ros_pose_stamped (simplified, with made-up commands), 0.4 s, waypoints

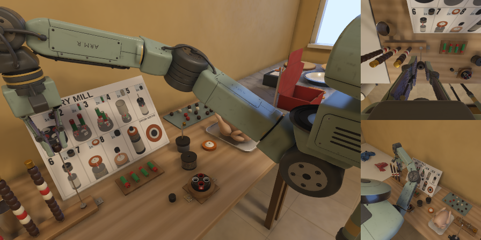R 640 406 243, 1 0 -100, 0 -100 0, 18. Base. Camera 153 421 510, 67 -55 -50, -65 -75 -5
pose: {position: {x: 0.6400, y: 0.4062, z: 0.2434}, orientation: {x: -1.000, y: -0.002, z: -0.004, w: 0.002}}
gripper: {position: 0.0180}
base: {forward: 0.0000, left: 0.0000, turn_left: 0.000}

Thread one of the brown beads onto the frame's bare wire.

pose: {position: {x: 0.6381, y: 0.4065, z: 0.2003}, orientation: {x: -0.998, y: -0.002, z: -0.059, w: 0.000}}
gripper: {position: 0.0156}
base: {forward: -0.0002, left: -0.0003, turn_left: 0.000}
